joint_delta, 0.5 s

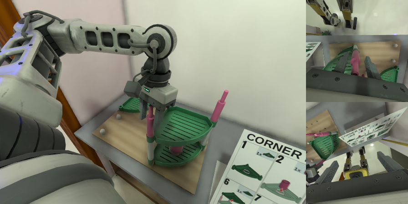R joints 150 22 -120 83 -36 97 -130, 389 -106 507, 0 0 -100, 0 -100 0, 110. L joints 113 63 -101 131 -68 95 63, 289 224 278, -17 2 -99, 8 100 0, 46. Torso joints 467. Base. Head 40 39. Camera 105 55 551, 59 50 -64, 64 -76 0

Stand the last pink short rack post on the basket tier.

L522494522486534526501500 B500500500
